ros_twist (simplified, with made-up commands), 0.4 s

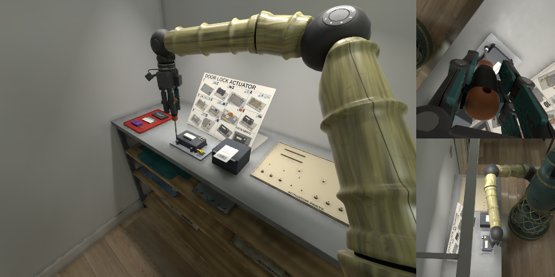R 821 15 202, 1 -1 -100, 91 -42 1, 30. Base. Camera 138 -16 490, 82 -15 -55, -17 -98 0

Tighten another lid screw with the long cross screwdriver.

twist: {linear: {x: -0.001, y: -0.005, z: -0.002}, angular: {x: -0.02, y: 0.03, z: 2.04}}
gripper: {position: 0.000}
cmd_vel: {linear: {x: 0.000, y: 0.000}, angular: {z: 0.000}}
